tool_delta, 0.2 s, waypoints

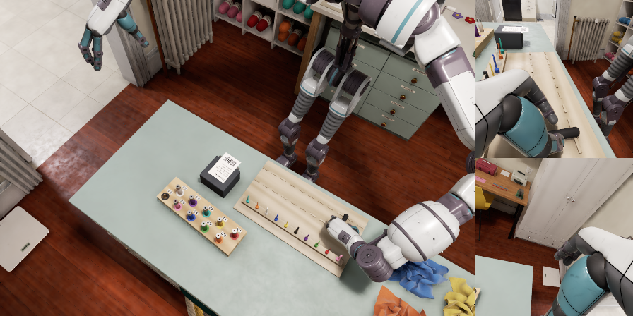R -312 656 691, 1 100 0, -83 1 -56, 119, tips 21 -13 152, 30 130 154, 6 130 155. L 406 1194 387, 33 82 47, 85 -4 -53, 8, tips 22 -38 153, 24 -78 155, 9 -55 93. Base. Camera 1242, 1 87 49, 100 -1 0

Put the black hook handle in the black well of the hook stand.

R500501500t500500500m500500500 L492499512500499499499t500500500i500500500m500500500 B500500500
